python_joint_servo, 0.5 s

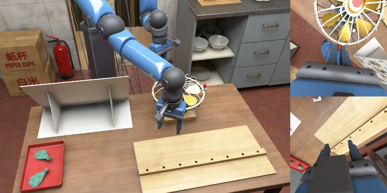R joints -5 53 33 0 -87 -118, 704 -165 173, 0 0 -100, 84 54 0, 60. L joints -30 3 119 -6 -113 -147, 414 43 194, 17 1 -99, 9 -100 1, 13. Torso joints 835. Base. Camera 1167 -622 901, -60 45 -67, 61 80 -1
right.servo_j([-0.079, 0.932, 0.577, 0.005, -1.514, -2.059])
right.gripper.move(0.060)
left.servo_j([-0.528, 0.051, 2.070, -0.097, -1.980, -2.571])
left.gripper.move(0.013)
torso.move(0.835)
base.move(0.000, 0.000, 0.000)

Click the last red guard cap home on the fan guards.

right.servo_j([-0.079, 0.928, 0.584, 0.004, -1.516, -2.059])
left.servo_j([-0.568, 0.036, 2.005, -0.083, -1.929, -2.562])
left.gripper.move(0.000)
